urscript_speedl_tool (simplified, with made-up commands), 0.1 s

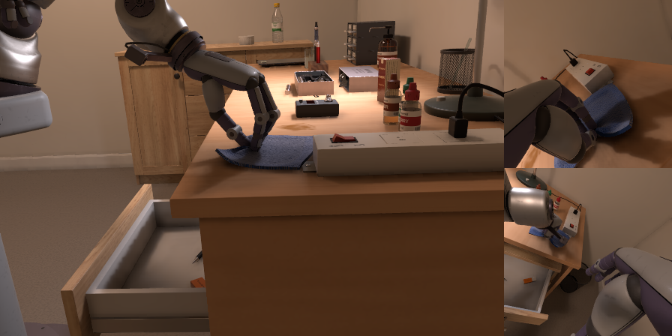R -337 -18 571, 0 100 0, 93 0 -36, 106, tips 16 -12 136, 28 115 137, 6 116 138, -18 116 134. L -16 176 640, 18 98 -5, -94 19 27, 0, tips 19 -50 132, 24 -66 137, 5 -64 136, -13 -62 134. Camera 942, -2 32 95, 100 5 0

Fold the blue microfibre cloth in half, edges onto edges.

right: speedl(in_tool([0.000, 0.000, 0.000, 0.00, 0.00, 0.00]), a=5)
right: rq_move(0)
right: set_thumb([0.000, 0.000, 0.000])
right: set_index([0.000, 0.000, 0.000])
right: set_middle([0.000, 0.000, 0.000])
right: set_ring([0.000, 0.000, 0.000])
left: speedl(in_tool([0.001, 0.020, -0.026, -0.14, 0.02, 0.00]), a=5)
left: rq_move(255)
left: set_thumb([0.000, -0.011, -0.006])
left: set_index([-0.005, 0.010, -0.001])
left: set_middle([0.000, 0.012, 0.000])
left: set_ring([0.000, 0.000, 0.000])
